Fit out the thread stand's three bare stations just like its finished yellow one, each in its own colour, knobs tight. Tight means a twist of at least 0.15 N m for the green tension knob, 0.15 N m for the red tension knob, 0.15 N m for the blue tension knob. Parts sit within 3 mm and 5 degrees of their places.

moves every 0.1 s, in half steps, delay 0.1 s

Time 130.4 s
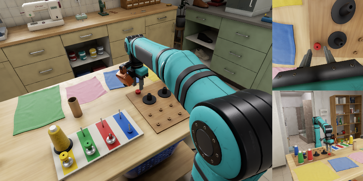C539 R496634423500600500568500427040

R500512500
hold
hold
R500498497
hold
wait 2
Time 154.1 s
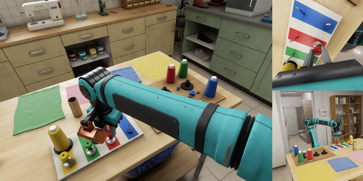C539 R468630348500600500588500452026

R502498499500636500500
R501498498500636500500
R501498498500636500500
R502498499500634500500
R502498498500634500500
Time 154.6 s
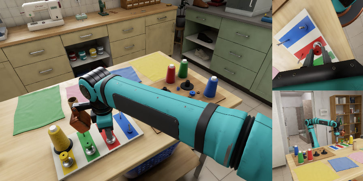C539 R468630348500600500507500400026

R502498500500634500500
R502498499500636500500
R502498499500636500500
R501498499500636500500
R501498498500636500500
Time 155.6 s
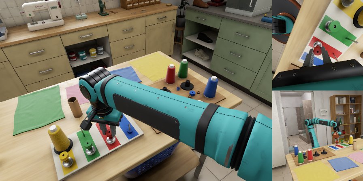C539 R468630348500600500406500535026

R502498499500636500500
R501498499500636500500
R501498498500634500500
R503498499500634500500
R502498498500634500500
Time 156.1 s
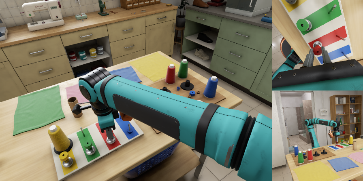C539 R468630348500600501480499598026

R502498498500612500500
R502498500498570500500
hold
hold
hold
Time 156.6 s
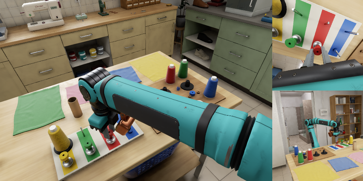C539 R468630348500600500547500588025

hold
R502498499500488500510
R502498499500472500508
R502498499500436500500
R501498497500404500500
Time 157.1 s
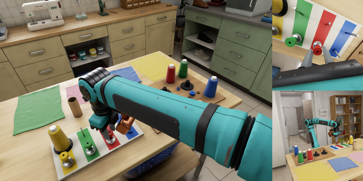C539 R468630348500600500539500592033

R501498497500382500500
R502498498500374500500
R502498498500372500500
R500498498500370500500
R501498498500370500500
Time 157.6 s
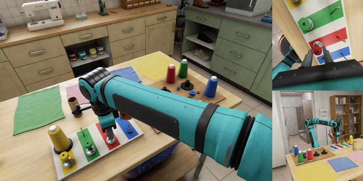C539 R468630348500600500455500589033

R501498498500370500500
R501498499500370500500
R502498499501370502500
R502498499501372502500
R502498500500372500500
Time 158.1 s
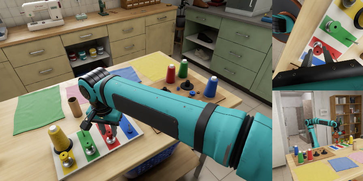C539 R468630348500600500403500523033

R502498498500372500500
R502498498500370500500
R503498499500370500500
R501498498500370500500
R501498498500370500500
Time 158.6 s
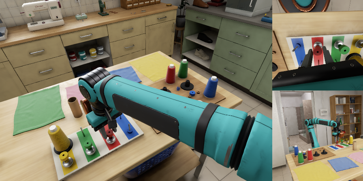C539 R468630348500600500432501427033

R502498499498370501500
R502498499498370501500
R502498499500372500500
R502498500500372500500
R502498498500372500500
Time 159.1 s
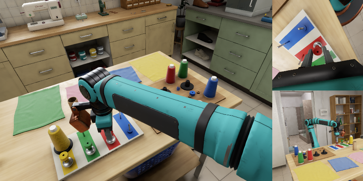C539 R468630348500600500511500401033

R501498498500370500500
R501498498500370500500
R501498498500370500500
R502498499500370500500
R502498499500370500500
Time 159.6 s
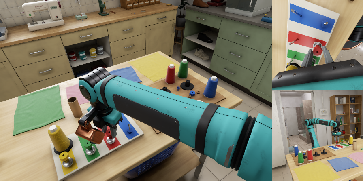C539 R468630348500600500592500461033

R502498499500372500500
R502498498500372500500
R500498498500378498500
R501498498501412498500
hold
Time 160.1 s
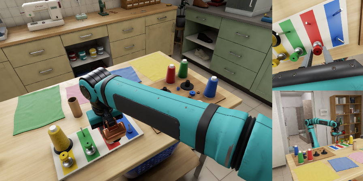C539 R468630348500600500586500550033

hold
hold
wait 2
R501498498500500500486
hold
hold
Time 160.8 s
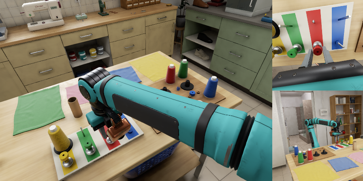C539 R468630348500600500580500561028

hold
R501498498500514500500
R501498498500542500490
R501498498500574500500
R501498498500604500500
R503498499500622500500
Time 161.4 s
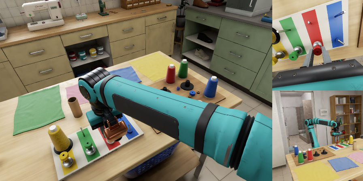C539 R468630348500600500590500543027

R502498499499632502500
R502498498500634502500
R502498498500634500500
R502498499501634502500
R502498499501636502500
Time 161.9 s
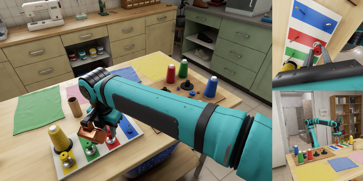C539 R468630348500600500588500452027

R502498499501636502500
R501498498502636501500
R501498498502636501500
R502498499502634501500
R502498498502634500500
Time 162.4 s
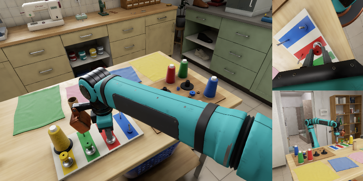C539 R468630348500600500517500401027

R502498500502634500500
R502498499502636499500
R502498499502636499500
R501498499500636500500
R501498498500636500500
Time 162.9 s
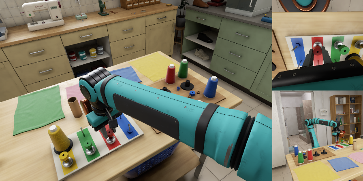C539 R468630348500600500420500440027

R503498499500634500500
R502498499500634500500
R502498498500634500500
R502498498500636500500
R502498499500636500500
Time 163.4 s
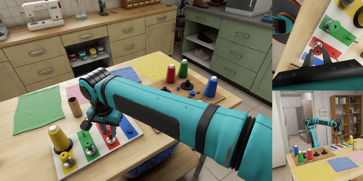C539 R468630348500600500406500535027

R502498499500636500500
R501498499500636500500
R501498498500634500500
R503498499500634500500
R502498498500634500500
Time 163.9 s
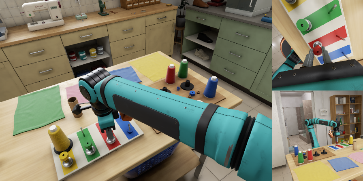C539 R468630348500600501480500598027

R502498498500612500500
R502498500500570500500
hold
hold
hold
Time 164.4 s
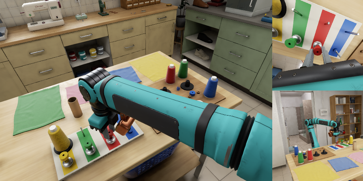C539 R468630348500600500547500588027

hold
R502498499500488500510
R502498499500472500506
R502498499500438500500
R501498497500406500500
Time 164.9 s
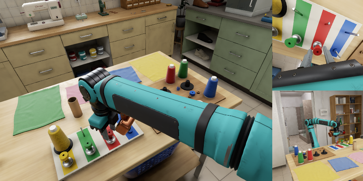C539 R468630348500600500542500591036

R501498497500382500500
R502498498500374500500
R502498498500370500500
R502498498500370500500
R501498498500370500500
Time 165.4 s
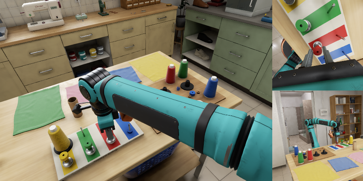C539 R468630348500600500464500593033

R501498498500370500500
R501496499500370500500
R502496499500370500500
R502498499501370502500
R501498498500370502500
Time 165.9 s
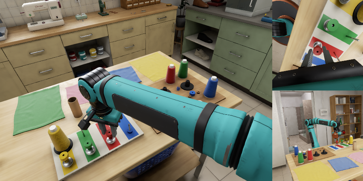C539 R468630348501600500403501523033

R502498498500370502500
R502498498500372500500
R503498499500372500500
R501498498500370500500
R501498499500370500500
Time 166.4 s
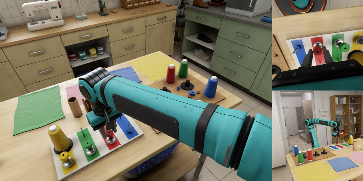C539 R468630348500600500425500434033

R502498499500378500500
R502498499500414500500
R502498499500454500500
hold
hold
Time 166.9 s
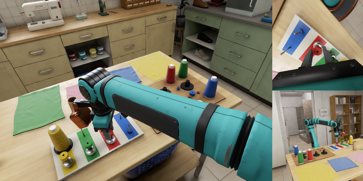C539 R468630348500600500491500400033

R502498498
hold
R502498498500500500486
hold
hold
hold
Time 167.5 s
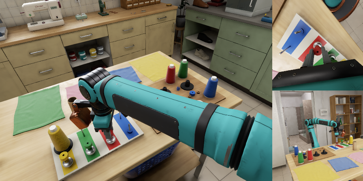C539 R468630348500600500493500400026

R502498498500510500500
R502498498500528502500
R502498498500558502490
R502498498500594502500
R502498498500620500500
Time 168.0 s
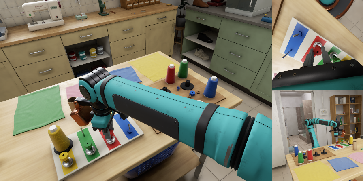C539 R468630348500600500472500404025

R502498499500634500500
R502498499500636500500
R501498499500638500500
R501498498500638500500
R501498498500638500500
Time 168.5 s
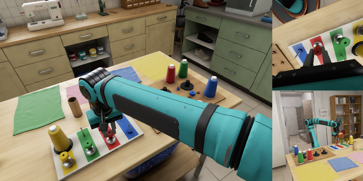C539 R468630348500600500405500470025

R502498498500630500500
R502498498500616500500
R502498500500598500500
R502498499500578500500
R502498499500560500500
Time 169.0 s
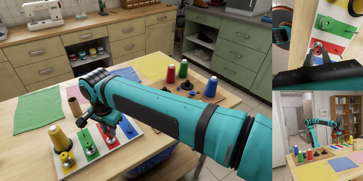C539 R468630348500600500415500553025

R502498499500544500500
R502498499500530500500
hold
hold
hold
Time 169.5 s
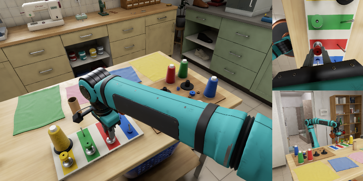C539 R468630348500600500432500573025

hold
R501498499500502500523
hold
hold
hold
R503490500
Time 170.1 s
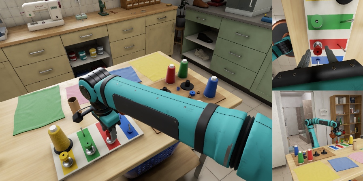C539 R468630348500600500432500574048

R506478500
R523466508500496500500
R552458520500490500500
R584462539500484500500
R610470550500478500500
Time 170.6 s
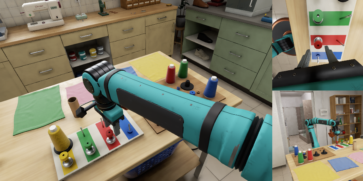C539 R473625350500600500430500571048

R624480557501476499500
R629488560501474499500
R630494559502474499500
R630500560502474499500
R630504558502476499500
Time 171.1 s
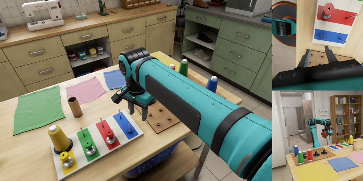C539 R499622363499600499418500558048

R630506559503476498500
R633508561502474496500
R634510563502474496500
R638514565501472497500
R643518567501472497500
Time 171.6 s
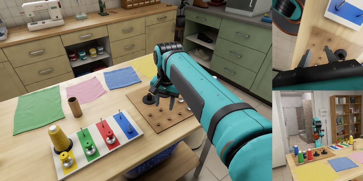C539 R526623376499600500409499542048

R649522568501470497500
R651526569501470497500
R644530566501472497500
R632532560501474498500
R606532546501480498500
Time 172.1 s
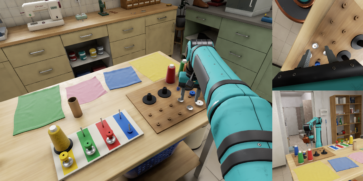C539 R556629390499600500402499522048

R581530535502484498500
R552526521
R530522512500494498500
R515520504
R506518501
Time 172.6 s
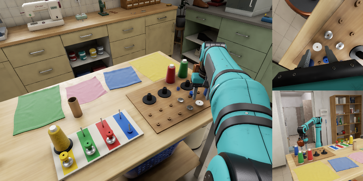C539 R570635396499600500401499513048

R502514500
R500510498
hold
hold
hold
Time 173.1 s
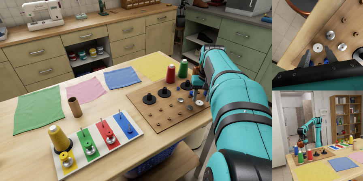C539 R570638397500600500401500512048

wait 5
R498508496
R498518496
R498524496
R500522498
R500514498
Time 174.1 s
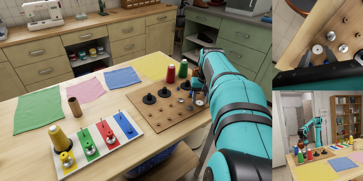C539 R570641397500600500401500512048

hold
hold
hold
R500498498500500500478
hold
hold
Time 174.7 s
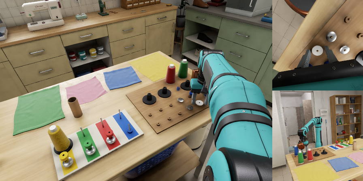C539 R570642397500600500401500512045

hold
R501496496
R500484496
R493470493502498500500
R466460482502494500500
R431458466500486500500
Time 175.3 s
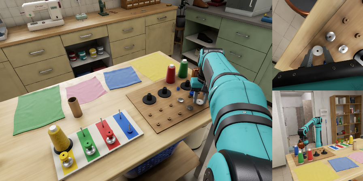C539 R569639396500600500401500512034

R392458450500480500500
R366460438500474500500
R352464430500472502500
R349468429500472502500
R352472430500472502500
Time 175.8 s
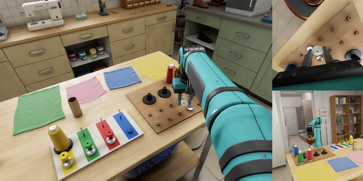C539 R544631385501600500400501495034

R354474432500472502500
R360478435500474504500
R364480435497474504500
R367484438497474504500
R370486440499476504500
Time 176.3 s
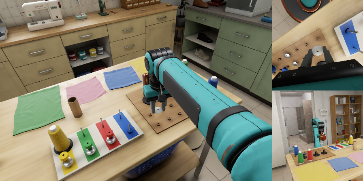C539 R514627372501600501403501476034

R380490445499478504500
R398494452499480502500
R416498461499484502500
R439502470499488502500
R456504480499492502500
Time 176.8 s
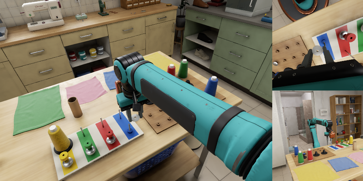C539 R491625361501600501408501461034

R471508486
R483510490
R492514494499498502500
R499514497
R500512500
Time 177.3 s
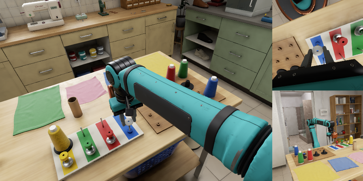C539 R486628359500600500409500459034

R500506500500500500500
R501502498
hold
hold
hold
hold
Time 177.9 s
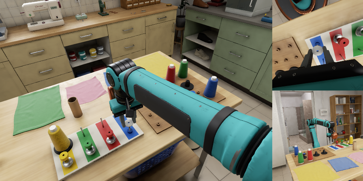C539 R486629359500600500409500458034

hold
hold
R502500501
hold
hold
R503498499
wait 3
R501500498
R501506498
R501510498
R501512498
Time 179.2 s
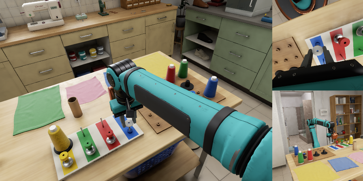C539 R486630359500600500409500458034

R501512498
R501512498
R503512499
R503512499
R503512499
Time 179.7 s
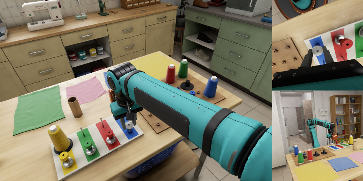C539 R486633359500600500409500458034

R501512498
R501514498
R501514498
R501514498
R501512498
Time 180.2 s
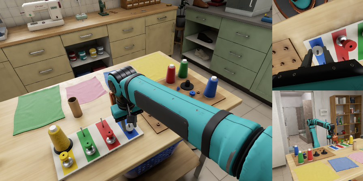C539 R486636359500600500409500458034

R501512498
R503512499
R503512499
R503512499
R501508498
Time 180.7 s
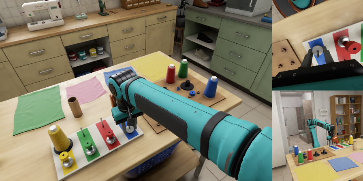C539 R486639359500600500409500458034

R501504498
hold
hold
R501500498500500500510
R501500498500500500509
hold
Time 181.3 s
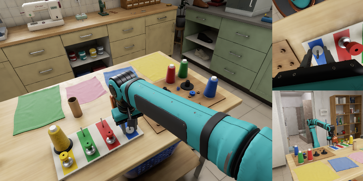C539 R486640359500600500409500458044

hold
R503492499
R503478499
R504460502
R511434505
R527418517
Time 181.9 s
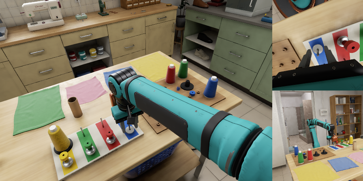C539 R487636359500600500409500458043

R562420542
R594438565
R615462581
R624482585
R630500590
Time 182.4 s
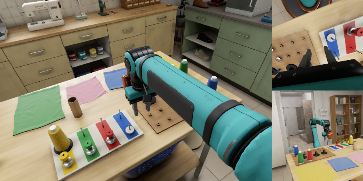C539 R502623371499600500409499458043

R638512594
R640522597
R639528596
R632536591
R623540582
